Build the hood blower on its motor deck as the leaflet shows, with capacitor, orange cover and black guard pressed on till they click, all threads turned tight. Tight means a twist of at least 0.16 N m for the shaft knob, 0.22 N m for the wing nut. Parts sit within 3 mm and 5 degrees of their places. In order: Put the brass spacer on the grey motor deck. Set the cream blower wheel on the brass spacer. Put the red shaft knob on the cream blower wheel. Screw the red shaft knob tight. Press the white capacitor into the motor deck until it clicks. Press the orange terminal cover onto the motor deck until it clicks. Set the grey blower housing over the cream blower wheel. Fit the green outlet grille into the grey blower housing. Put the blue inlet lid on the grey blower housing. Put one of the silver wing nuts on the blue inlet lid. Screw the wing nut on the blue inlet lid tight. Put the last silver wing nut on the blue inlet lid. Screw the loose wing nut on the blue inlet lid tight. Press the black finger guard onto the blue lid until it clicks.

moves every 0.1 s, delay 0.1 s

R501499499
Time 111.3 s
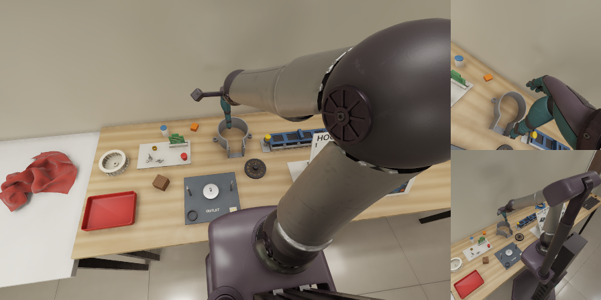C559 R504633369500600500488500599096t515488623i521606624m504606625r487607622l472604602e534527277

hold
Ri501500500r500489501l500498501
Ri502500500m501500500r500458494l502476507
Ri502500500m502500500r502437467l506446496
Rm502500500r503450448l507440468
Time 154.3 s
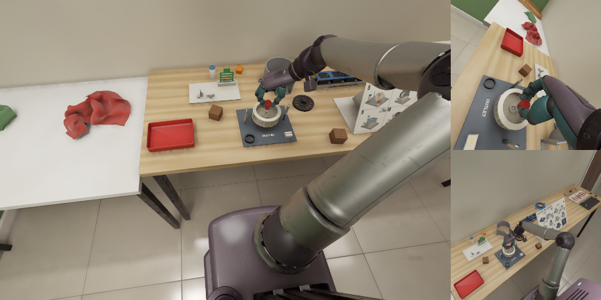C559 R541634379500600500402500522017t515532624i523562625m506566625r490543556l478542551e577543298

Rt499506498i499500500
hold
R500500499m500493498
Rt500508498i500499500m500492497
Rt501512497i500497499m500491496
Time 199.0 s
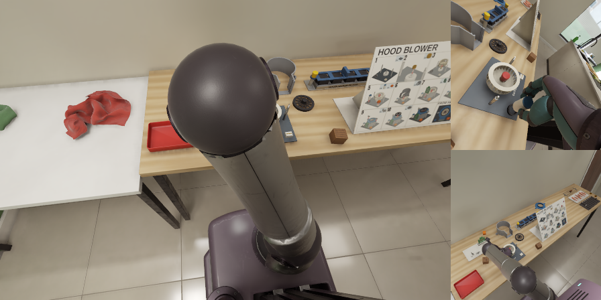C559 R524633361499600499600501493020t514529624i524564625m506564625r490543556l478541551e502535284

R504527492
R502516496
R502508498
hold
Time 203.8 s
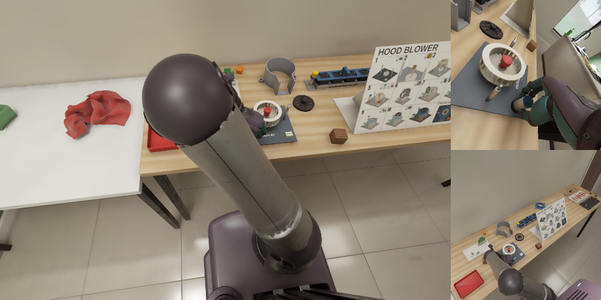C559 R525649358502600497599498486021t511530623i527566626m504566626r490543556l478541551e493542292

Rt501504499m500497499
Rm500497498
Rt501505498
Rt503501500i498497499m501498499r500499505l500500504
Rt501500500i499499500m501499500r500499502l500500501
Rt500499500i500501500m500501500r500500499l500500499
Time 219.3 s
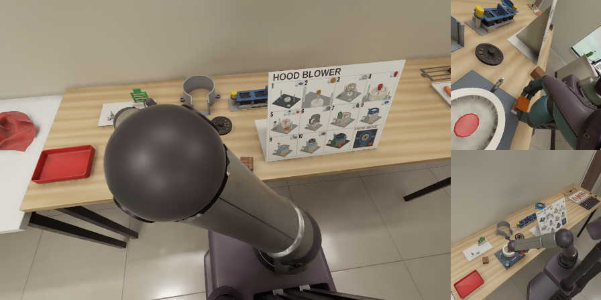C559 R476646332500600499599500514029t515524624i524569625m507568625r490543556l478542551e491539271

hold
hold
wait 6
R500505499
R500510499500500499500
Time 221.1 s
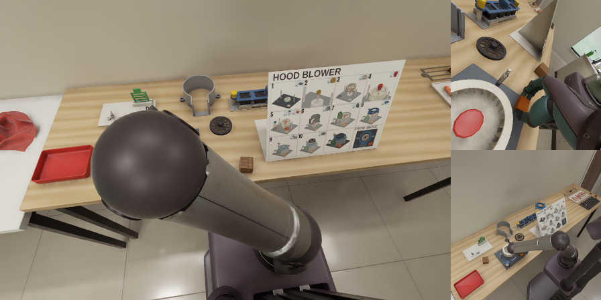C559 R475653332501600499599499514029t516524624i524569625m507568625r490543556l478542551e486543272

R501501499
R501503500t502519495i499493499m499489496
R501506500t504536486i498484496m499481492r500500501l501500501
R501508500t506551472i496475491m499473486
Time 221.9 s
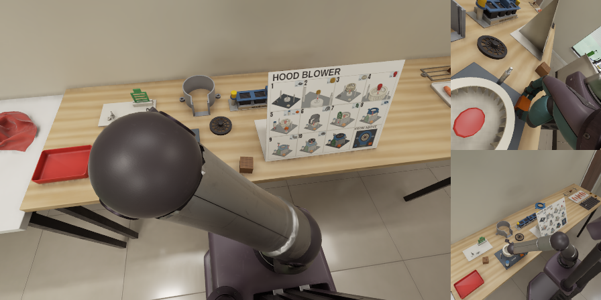C559 R475654333501600499599499514026t516526624i523568625m504567624r490543557l478542552e485544273

Rt504544478i498477492m501478491
Rt504541481i498479493m502480492
Rt504540483i499480494m503481493
Rt503538484i498481494m500482493r500501500
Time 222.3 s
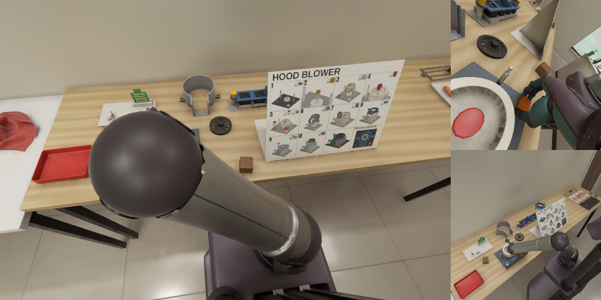C559 R475654333501600499599499514027t516525624i523568625m505567624r490543556l478542551e485544273

R501509500t503536486i499483495m500483494
R501505500t502535487
R501502500
R501500500
R501500500t501519495i499491498m499491497
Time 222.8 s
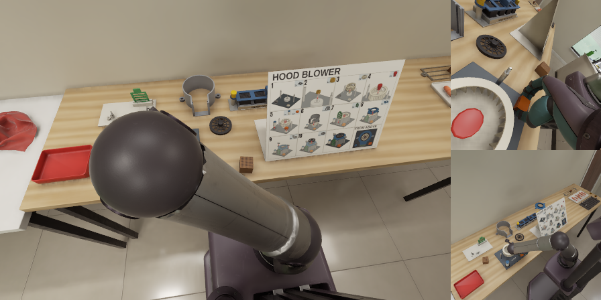C559 R475654332501600498599499514027t517525624i524568625m507567625r490543556l478542551e485543273

R501500500t500501500i499500500m499500500
R501499500t500499500i500501500m500501500
R501497500
hold
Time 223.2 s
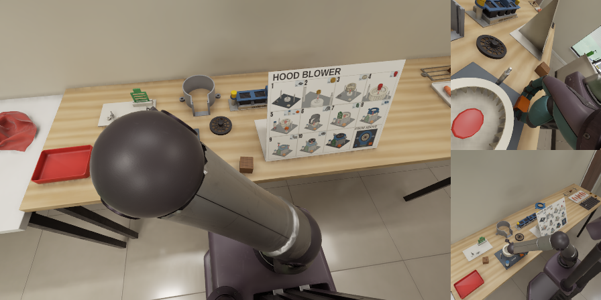C559 R475654332501600498599499514031t517523624i524570625m506568625r490543556l478542551e486543272

R501497500t498508499i499497499m500497499r500497509l501498508
Rt499517496i499492498m499493498r500497507l501498506
Rt501525493i498488497m499489496r500499503l501499503
Rt502526492i499487497m499488496r500500497l500501498
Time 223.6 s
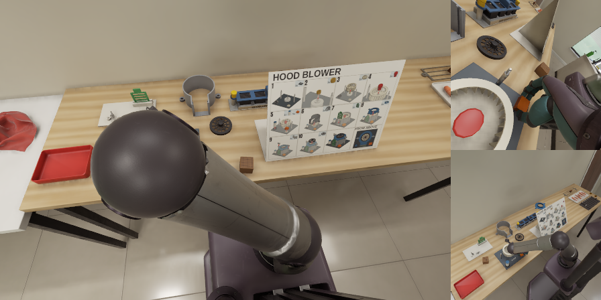C559 R475653332501600498599499514029t516524624i524569625m506568625r490540563l479539557e486543272

Rt501523493i499489497m500489496l501501498
Rt501517495i499492498m500493497r500500499
Rt500506499i499497499m500498499r500500501l500499501
Rt500499500i500501500m500501500
Rt500497500i500503500m500503500r500500501
Rt500495500i500505500m500505500
Rt499495500i500506500m500507500r500500502l500500502
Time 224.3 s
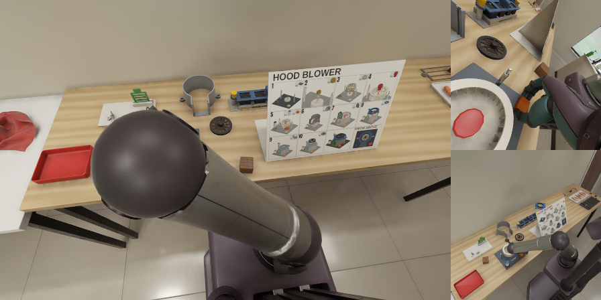C559 R475653332501600498599499514033t516522625i523570625m506569625r490541561l478539556e486543272

Ri500504500m500505500
Rr500500502
Rt499500500r500500502l501500502
Rr500500502
Rr500500502
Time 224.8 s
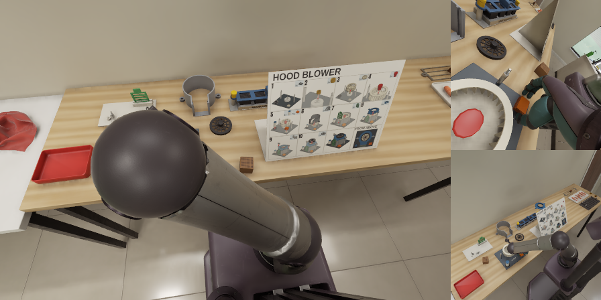C559 R475653332501600498599499514043t515518625i523576625m506576625r490540564l479539558e486543272

Rl500500501
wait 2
R501491500
R501480501500499500500
R500464506500496501500
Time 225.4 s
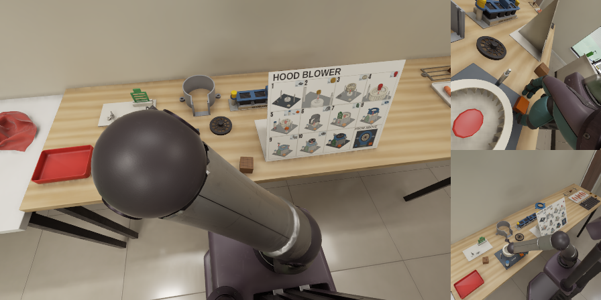C559 R475651332501600498599499515043t515518625i523576625m506576625r490541566l479539560e487542272

R500453514500492501500t500506500i500495500m500495500
R499450530500484501500i500490500
R499454546500476501500t500505500i500496500
R498465560500468502500t500505500i500495500m500495500
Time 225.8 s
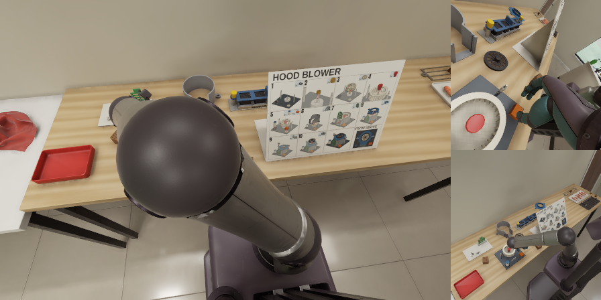C559 R475637338500600498597500526033t515523625i523569625m506571625r490541566l479539560e494538271

R497476569500463502500
R497487573500460502500t500506499m500498500
R496494575500458502500t502519494i499490497m500492497r500500498l500500498
R497498576499458502500t499500500i501500500m500499500r500500501l501500500
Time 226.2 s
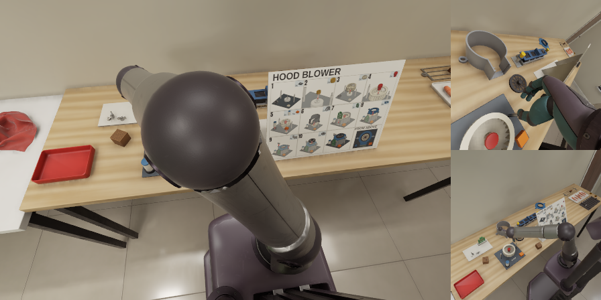C559 R473630360499600497578503562023t515529624i523566625m506567625r490541566l479539560e498536276

R497499576499458502500t499495501i501502501r500500501
R497499577499458502500l500500501
R496500577499458502500t500496501
R496500577499459502500
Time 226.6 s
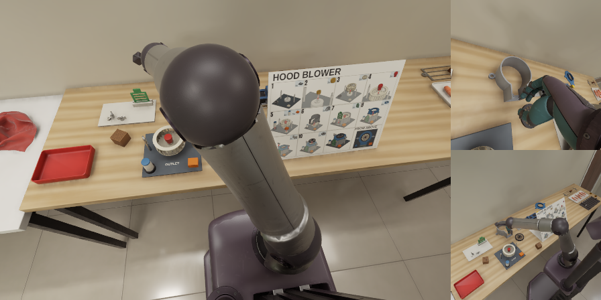C559 R472629388500600493535506593023t515528624i524566626m506566625r490540566l479539560e500538292

R496501576499459502500
R496501575499459502500
R497502572499461502500
R498504563499466502500
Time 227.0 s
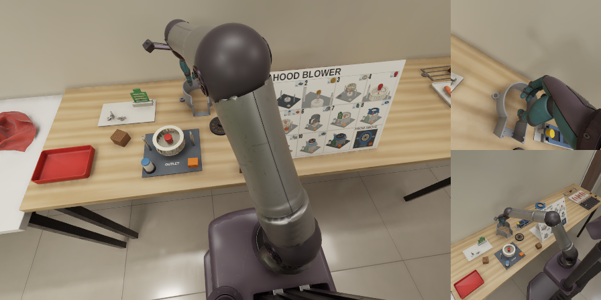C559 R470630410502600491495509600024t515527624i524566626m506566625r490540566l479539560e505543308

R499505552499472502500
R499507535499481502500
R500507521500488501500
R500505510
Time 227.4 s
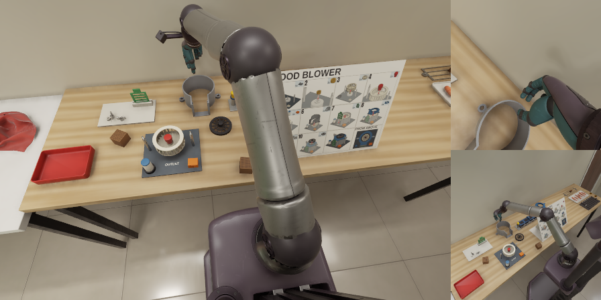C559 R470632426504599491466510593024t515527624i524566626m506566625r490540566l479539560e513554326

hold
hold
R501500499500500501500
hold
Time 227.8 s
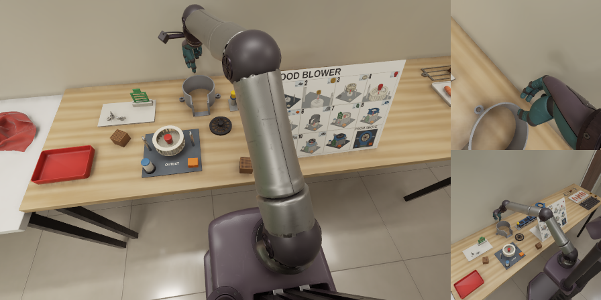C559 R469633428504600491463510592024t515527624i524566626m506566625r490540566l479539560e514557329

hold
hold
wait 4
R501507499
R501516499500499500500
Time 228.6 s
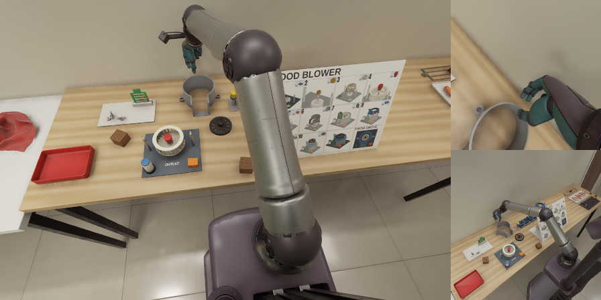C559 R469633428504600491463510592024t515527624i524566626m506566625r490540566l479539560e515557329

R501524499
R501525499
R501521498
R501515498
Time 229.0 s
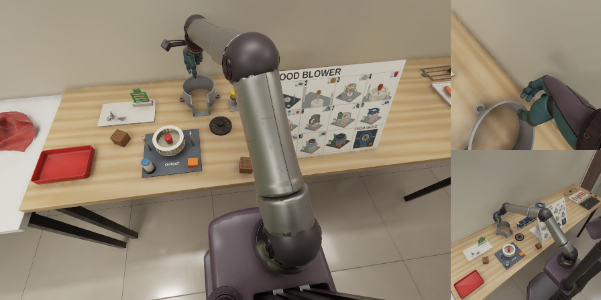C559 R469640428504600491462510592024t515527624i524566626m506566625r490540566l479539560e514558331

R501509499
hold
hold
Rt500506500i500494500m500496500
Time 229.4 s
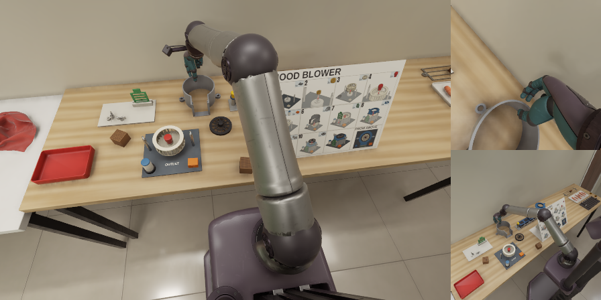C559 R469644428504600491462510592024t515527624i524566626m506566625r490540566l479539560e514559331

hold
Rt500506500i500494500m500496500
Rt500505500i500494500m500496500
Rt500505500i500494500m500496500
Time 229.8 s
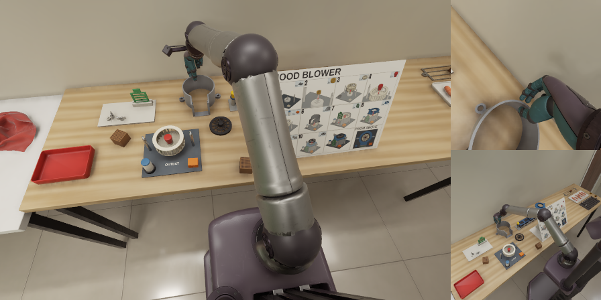C559 R469644428504600491462510592013t515533625i524560626m506562625r490540566l479539560e514560331

Rt500505500i499493500m500495501
Rt500505500i499494499m500495500
Rt500505500m500495500
Rt500500499i500498499m500494499
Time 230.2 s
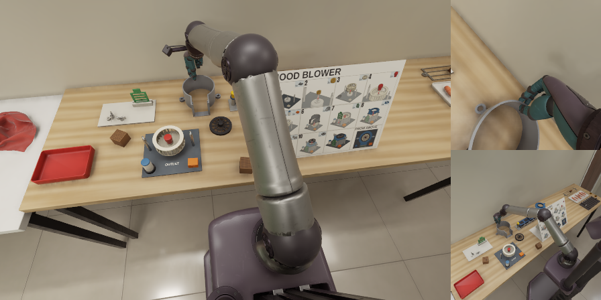C559 R469643428504600491462510592002t515538625i524553626m506556626r490540566l479539560e514560331

Rt500504499i500497499m500499500
Rt503524490i497488495m499492495r500500498l500500499
Rt506543476i494479490m498483489r500500497l501500497
R501498499t509551462i491472483m498476483
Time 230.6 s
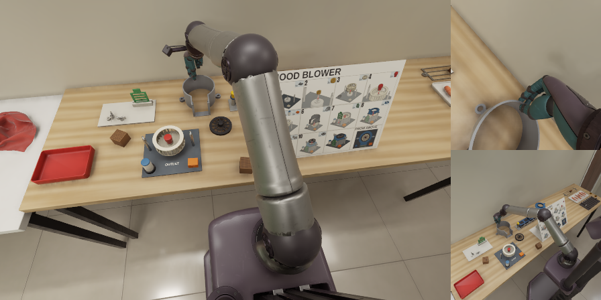C559 R469644428504600491462510592000t515541624i524552626m506553625r490541565l478539559e514560331

R501495499m498477484r500500497l501501497
R501491499i491472483r500500497
R501486499i491472484r500500497l500500498
R501483499r500500497l500500498
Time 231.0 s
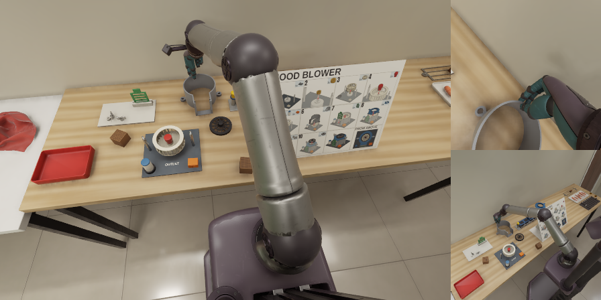C559 R469642428504600491462510592000t514542624i524552625m506553624r490540561l479540556e514559331

R501483499
R501486499t510549463i491472483r500501497l500501498
R501490499
hold
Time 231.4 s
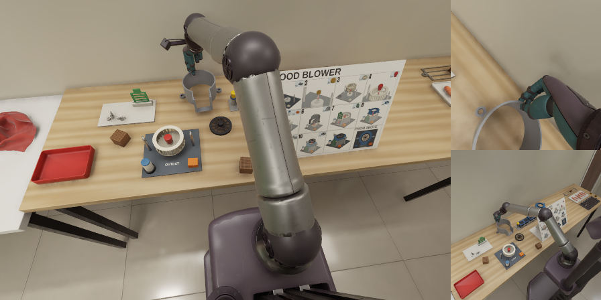C559 R469638428504600491462510592000t515542624i524552626m506553624r490541558l479540553e515558330

Rr499501498l500501498
hold
hold
R501490498
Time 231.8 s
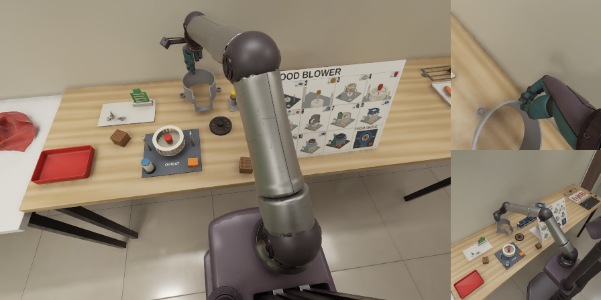C559 R469637428504600491462510592000t515542624i524551626m506553624r490542556l478542551e515557330

R501480497
R499465492
R497455484
R492450471500501500500
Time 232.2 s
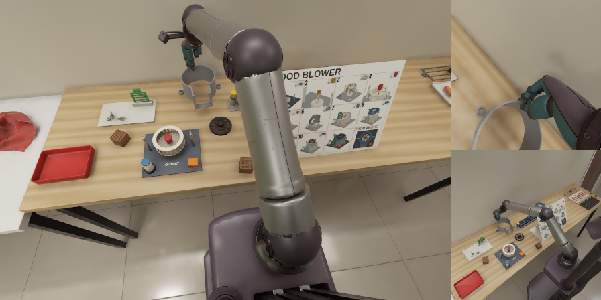C559 R469630427504600491462509592000t515542624i524551626m506553624r490542556l478542551e515556328

R488452457
R483462445499502501500
R481473437499502501500
R480485432
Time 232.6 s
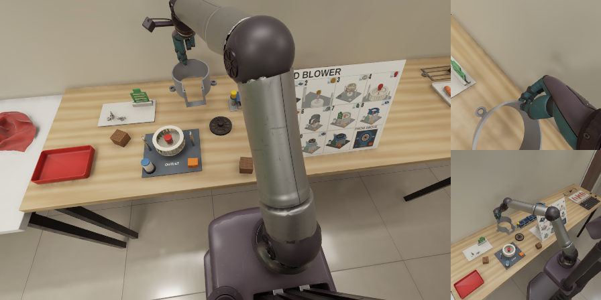C559 R464616413503600491463509593000t515542624i524551626m506553624r490542556l478542551e515546317

R479492430500502500500
R479497429500502500500
R479499430500502500500i491471482r500501500
R479500431499502501500
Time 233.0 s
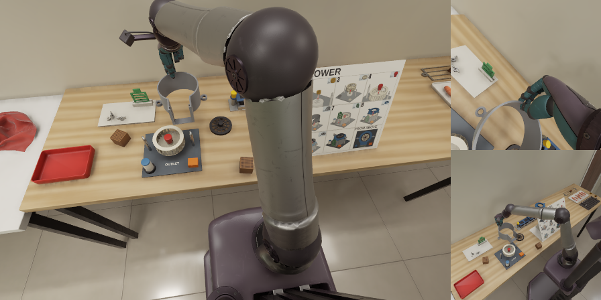C559 R457613391502600492465508593000t515542624i524551626m506553624r490542556l478542551e516536301

R480501435499502501500
R483503443
R487504454499501500500
R492505468
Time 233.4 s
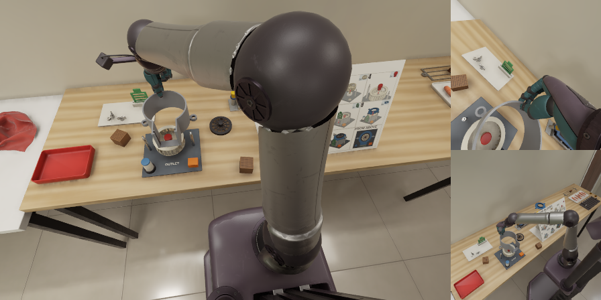C559 R450614370501600492467508594000t514542624i524551626m506553624r490543556l478542551e517531288

R495505480499501500500
R498504490
hold
hold
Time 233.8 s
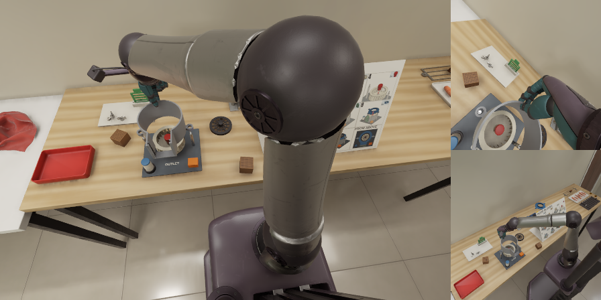C559 R448616364501600491468509594000t514542624i524551626m506553624r490543556l478542551e518530285

hold
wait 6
R501504499
R500509499
R500512499
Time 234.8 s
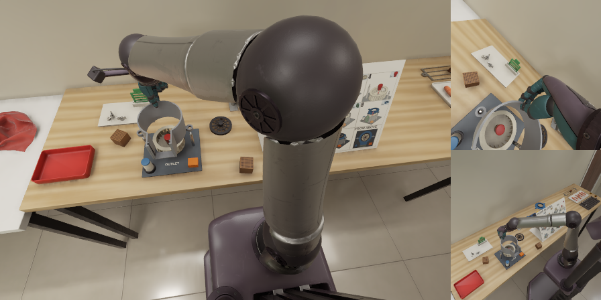C559 R448617364501600491468509594000t514542624i524551626m506553624r490543556l478542551e518530285

R500511499
R501511499
R501512499
R501512499
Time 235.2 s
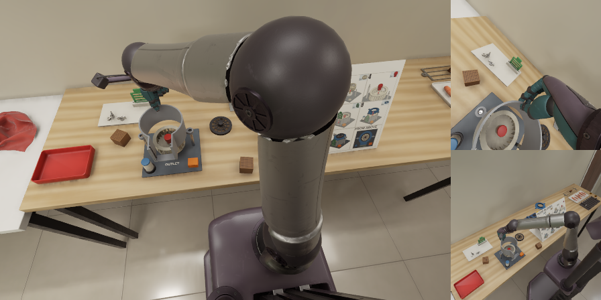C559 R448621364501600491468509594000t514542624i524551626m506553624r490543556l478542551e516531286

R501511499
Rt510549464i491470481
R501503499
hold
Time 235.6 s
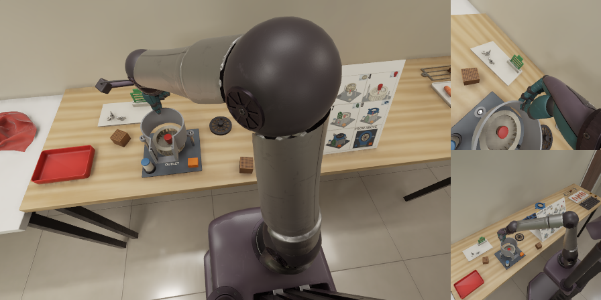C559 R448624364501600491468509594000t514542624i524551626m506553624r490543556l478542551e515531287

hold
hold
R500507497500500499500
R500514497501500499500
R500522497
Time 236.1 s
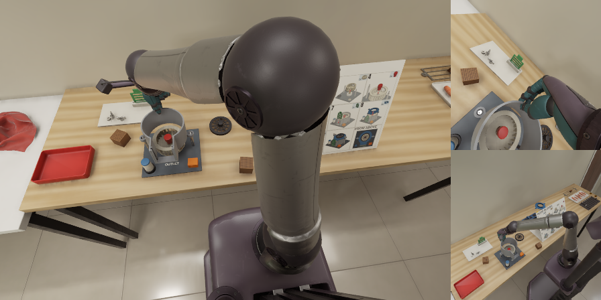C559 R448625364501600491468509594000t514542624i524551626m506553624r490543556l478542551e514531287

R499527495501500499500
R501526499
R501524499502500499500
R502523499
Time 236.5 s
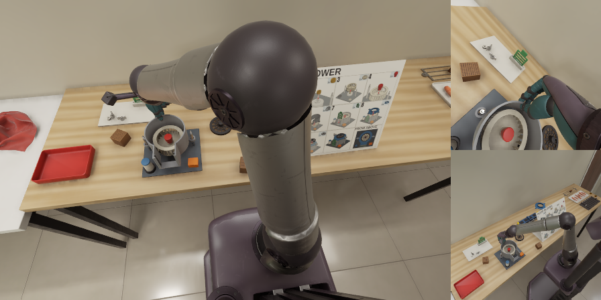C559 R448635364502600493469508595000t514542624i524551626m506553624r490543556l478542551e510533289

R501519499
R501514499
R501510499
hold
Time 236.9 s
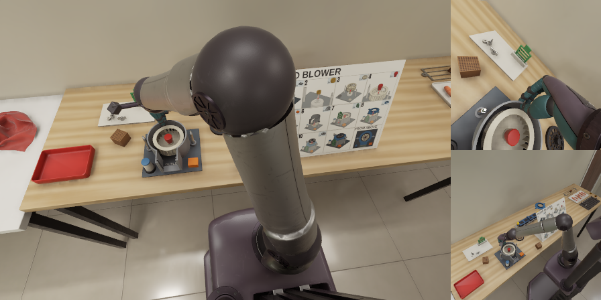C559 R448640364503600494469507595000t514542624i524551626m506553624r490543556l478542551e507534289

hold
R501500499
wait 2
R501499499t505528486i495484492m499488493
R501497499t500501500i500499500m500499500
R501496499t500498500i499502500m500502500
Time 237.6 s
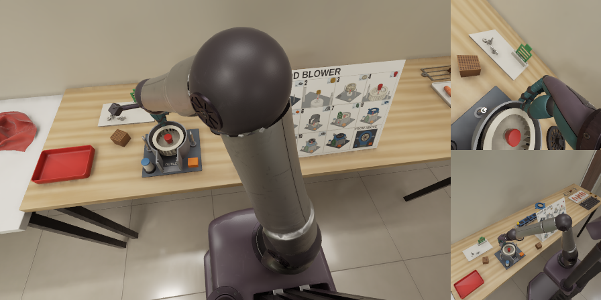C559 R448641364503600494469507595000t515541624i526551625m505553624r490543556l478542551e507535290

R501495498t500496500i498504500m501504500
Rt500490499i499510499m501510499r500499502l500499501
R502496499501500500500t500489500i499510499m501511500r500497503l501497503
R502498499t500488501i499507500m500505501r500498506l501498505
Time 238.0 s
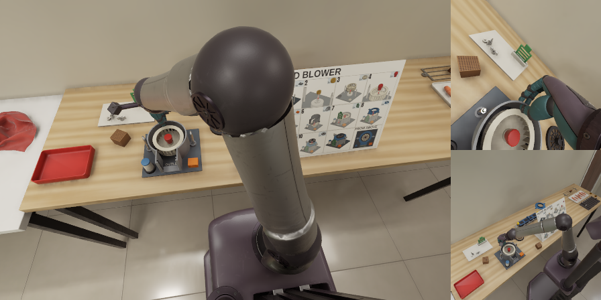C559 R448640364503600494469507595003t515539623i524556625m506558624r490542556l478541551e507534289

Ri500502500m500499501r500499504l500499503
Rt500491501i500499500r500500503l500500502
Rt499491502r500500502l500501503
Rr500500502
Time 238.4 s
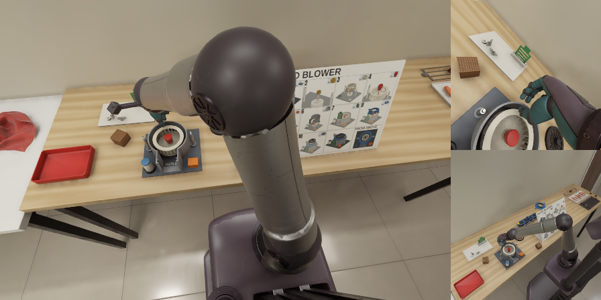C559 R448640364503600494469506595016t515532623i524563625m506563625r490540562l478539555e507534289

R501498499r500500502
R501492499t500499501r500500502l500500501
R500482500t500500501r500500502
R496469507501501501500t500503500
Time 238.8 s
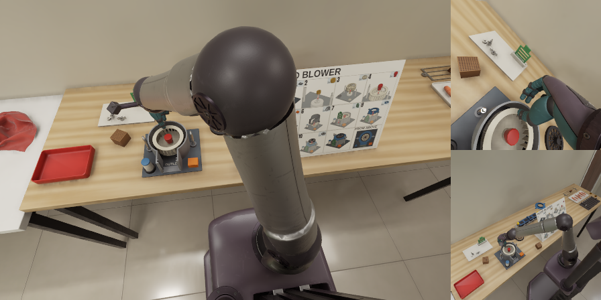C559 R448639364503600494469507595021t515526625i524562625m506562625r490540564l478540558e508534289

R489461516502503501500t500502499i500502500m500502500l501499501
R479463531504505501500
R469471543505507501500t500501500m500502500
R462482551506508502500
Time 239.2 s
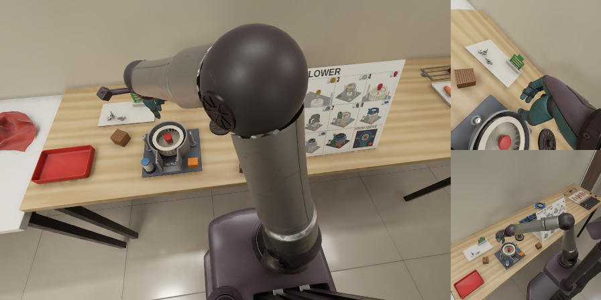C559 R444629368502600496471505596020t515529624i524563625m506563625r490540566l479539559e509534289

R459491555507508502500
R460497555507508502500
R462500553507508502500
R467503545506507502500
